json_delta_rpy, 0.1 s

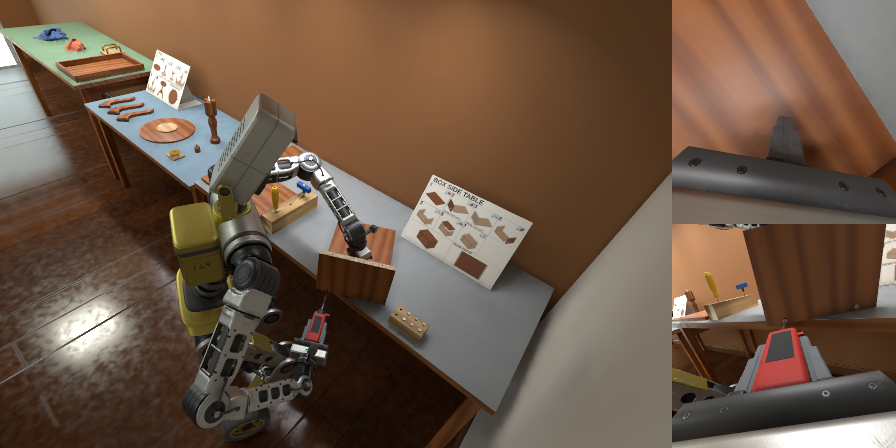R 235 -204 755, 58 81 0, 81 -58 4, 42. L 500 -11 772, 32 3 -95, 8 -100 -1, 0. Base. Camera -50 -776 1780, 35 66 -66, 91 -40 9

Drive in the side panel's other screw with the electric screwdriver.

{"right": {"grip": 0.29}}
